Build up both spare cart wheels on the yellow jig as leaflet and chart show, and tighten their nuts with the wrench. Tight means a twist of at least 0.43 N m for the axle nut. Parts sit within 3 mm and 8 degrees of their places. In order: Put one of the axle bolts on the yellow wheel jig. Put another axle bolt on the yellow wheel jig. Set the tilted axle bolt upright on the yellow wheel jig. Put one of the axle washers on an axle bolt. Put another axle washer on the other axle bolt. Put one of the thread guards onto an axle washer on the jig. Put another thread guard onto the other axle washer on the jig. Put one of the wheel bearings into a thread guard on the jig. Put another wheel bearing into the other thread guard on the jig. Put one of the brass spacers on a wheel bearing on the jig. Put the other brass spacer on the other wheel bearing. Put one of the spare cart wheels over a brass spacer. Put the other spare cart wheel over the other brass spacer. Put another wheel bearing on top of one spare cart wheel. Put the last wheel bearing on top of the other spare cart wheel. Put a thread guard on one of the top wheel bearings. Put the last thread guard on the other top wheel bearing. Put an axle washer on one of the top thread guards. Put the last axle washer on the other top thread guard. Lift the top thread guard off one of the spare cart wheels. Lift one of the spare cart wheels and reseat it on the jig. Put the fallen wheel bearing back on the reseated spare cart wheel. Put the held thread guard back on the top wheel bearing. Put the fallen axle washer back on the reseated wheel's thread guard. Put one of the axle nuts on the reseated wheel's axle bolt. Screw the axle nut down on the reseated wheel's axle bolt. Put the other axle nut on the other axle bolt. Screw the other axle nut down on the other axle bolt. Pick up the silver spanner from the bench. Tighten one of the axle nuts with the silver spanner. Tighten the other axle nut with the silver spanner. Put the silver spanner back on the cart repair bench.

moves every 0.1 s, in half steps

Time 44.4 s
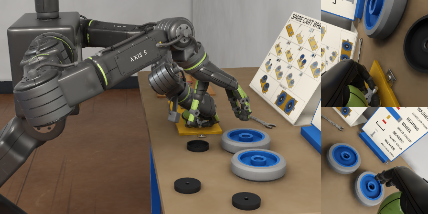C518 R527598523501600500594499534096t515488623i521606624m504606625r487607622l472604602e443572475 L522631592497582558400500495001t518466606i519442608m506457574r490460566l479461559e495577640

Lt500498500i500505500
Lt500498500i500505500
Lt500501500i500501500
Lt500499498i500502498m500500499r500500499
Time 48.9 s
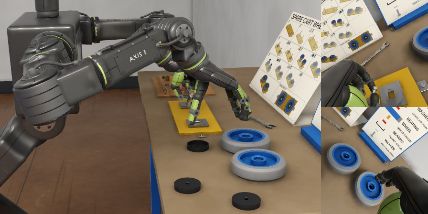C518 R527598524501600500594499534096t515488623i521606624m504606625r487607622l472604602e443571475 L517615602511599489403508476000t517464606i519446608m507455563r490458556l478458551e497574677

L494498511482496497500
L493498512482496497500
L493498512484496495500
L493498512484496495500
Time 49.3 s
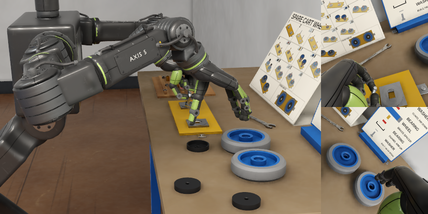C518 R527598524501600500594499534096t515488623i521606624m504606625r487607622l472604602e443571475 L516615604514596477404508472000t517464606i519446608m507455563r490458556l478458551e496577684

L493500512482496494500e491510526
L494500511482496494500
L494498511482496497500
L492498511482498497500
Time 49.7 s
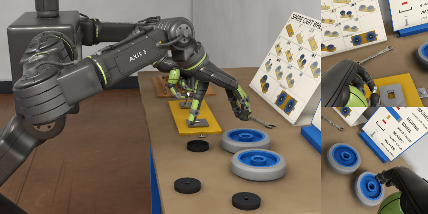C518 R527598523501600500594499534096t515488623i521606624m504606625r487607622l472604602e443571475 L515615606518592464406506468000t517464606i519446608m507455563r490458556l478458551e493581690

L492500511484498495500
L493500512484496495500
L493498512484496495500
L494498511482496494500
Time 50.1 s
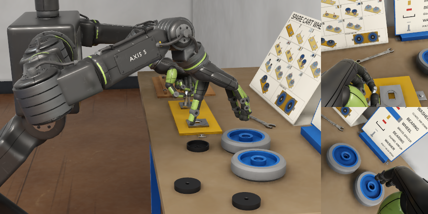C518 R527598524501600500594499534096t515488623i521606624m504606625r487607622l472604602e443571475 L514615607523586454407506465000t517464606i519446608m507455563r490458556l478458551e490585696

L493500512482496497500
L492500511482496497500
L493500510482496494500
L494500511482496494500
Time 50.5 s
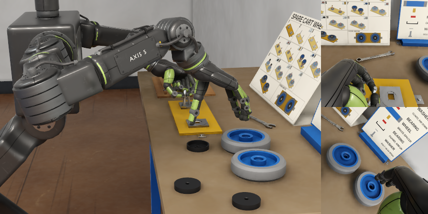C518 R527598524501600500594499534096t515488623i521606624m504606625r487607622l472604602e443571475 L513615609527578443408504461000t517464606i519446608m507455563r490458556l478458551e486590701

L493500512484496495500e483512522
L493500512484496495500
L494502511484498495500
L494510508485498496500t501495498r500499500
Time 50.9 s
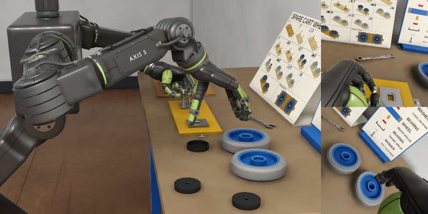C518 R527598523501600500594499534096t515488623i521606624m504606625r487607622l472604602e443571475 L513615611531569435409502459000t517464606i519446608m507455563r490458556l478458551e482593706

L494518508488498499500
L495526506493498500500
L498530503
L499524502
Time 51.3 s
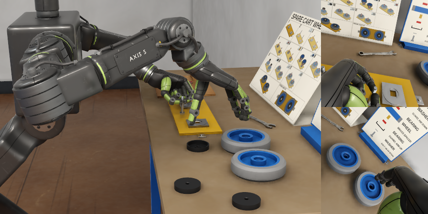C518 R527598524501600500594499534096t515488623i521606624m504606625r487607622l472604602e443571475 L512621611532566432409500458000t517464606i519446608m507455563r490457556l478458551e478599709

L499516502
L499508502
hold
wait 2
L499500502
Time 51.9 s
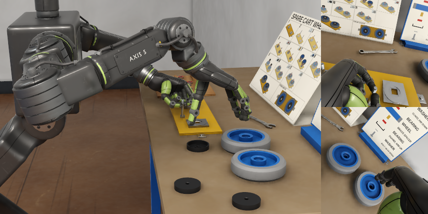C518 R527598523501600500594499534096t515488623i521606624m504606625r487607622l472604602e443571475 L512623611532566432409500458000t517464606i519446608m507455563r490457556l478458551e477601709

hold
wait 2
Lt501497499i501503498
Lt500500499i500501500
Lt500502500i500498500
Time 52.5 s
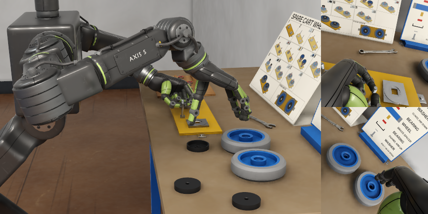C518 R527598523501600500594499534096t515488623i521606624m504606625r487607622l472604602e443571475 L512623611532566432409500458000t518465606i519446608m507455563r490457556l478458551e477601709

Lt500504500i499496500
Lt500509501i499488499m500501503r500501502l500501501
Lt500509502m500501506r500502504l501503503
Lt500503500i499494500m500500507r500501503l500502505
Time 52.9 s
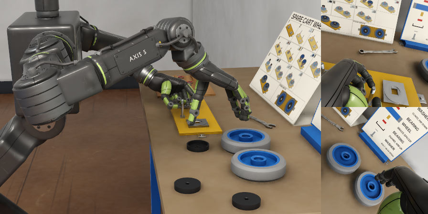C518 R527598523501600500594499534096t515488623i521606624m504606625r487607622l472604602e443571475 L512623611532566432409500458012t518473607i518436607m507456566r490458558l478460552e477601709

Lm500500506r500501506l500501503
Lm500500505r500501505l500500502
Lt500499500m500500504r500501505l501500502
L497486500e507488500
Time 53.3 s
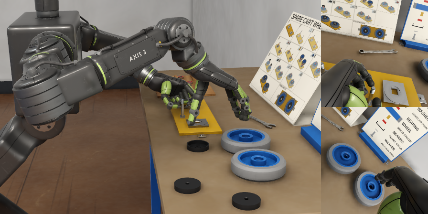C518 R527598523501600500594499534096t515488623i521606624m504606625r487607622l472604602e443571475 L512623611532566432409500458012t518472606i517434607m507456573r490460564l479461556e477601709

L497464500l500500502e513478500
L499452502503502500500l500500502e515468496
L499454502507502500500e519464494
L498466503513506502500l500500502
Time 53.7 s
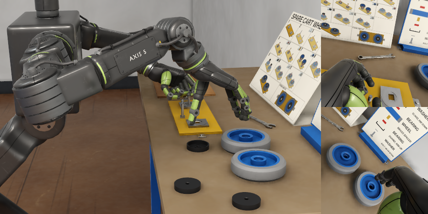C518 R527598524501600500594499534096t515488623i521606624m504606625r487607622l472604602e443571475 L512615611531568434409501458012t518472606i517434607m507456574r490460566l479461559e481594708

L498480503521508506500l500500501
L500492503527510508500
L500496503527512508500
L499496502527512508500
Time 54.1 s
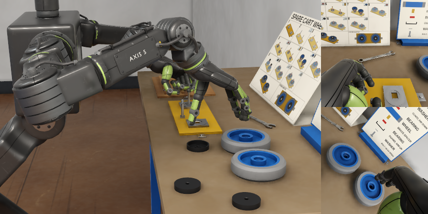C518 R527598523501600500594499534096t515488623i521606624m504606625r487607622l472604602e443571475 L512613612523580445406504466012t518472606i517434607m507456574r490460566l478461560e484587706

L499496502527510508500e520460477
L499496502527510508500
L499496502528512509500
L499494502528512509500
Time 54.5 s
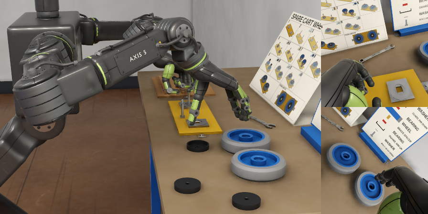C518 R527598523501600500594499534096t515488623i521606624m504606625r487607622l472604602e443571475 L512613613514591462403504475012t518472606i517434607m507456574r490460566l478461560e488579701

L499496502527510508500
L499496502528510506500
L499498502528512506500
L499498502527512508500
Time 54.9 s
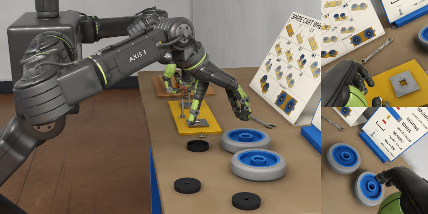C518 R527598523501600500594499534096t515488623i521606624m504606625r487607622l472604602e443571475 L512613613506598481401503484012t518472606i517434607m507456574r490460566l479461560e491573695

L497498500527510508500
L497506500524508505500
L499520502516506505500e507492480
L499522502510504503500
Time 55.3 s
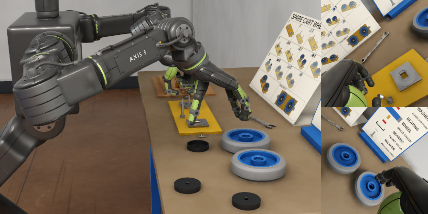C518 R527598523501600500594499534096t515488623i521606624m504606625r487607622l472604602e443571475 L511616614500600498400500491012t518472606i517434607m507456574r490460566l479461560e494570690

hold
hold
hold
hold
L496518505
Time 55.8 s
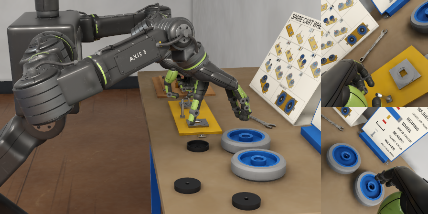C518 R527598524501600500594499534096t515488623i521606624m504606625r487607622l472604602e443571475 L511617614500600500400500492012t518472606i517434607m507456574r490460566l479461560e494570689

L495536506
L496536505
L498524503
L499512502
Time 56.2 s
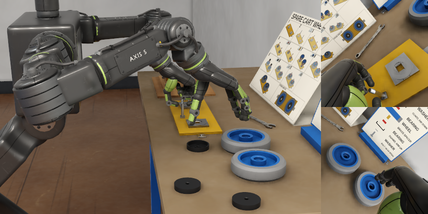C518 R527598524501600500594499534096t515488623i521606624m504606625r487607622l472604602e443571475 L511624615500600500400500492012t518472606i517434607m507456574r490460566l479461560e494574690

hold
hold
L496498502
Lt500495500i501505500
hold
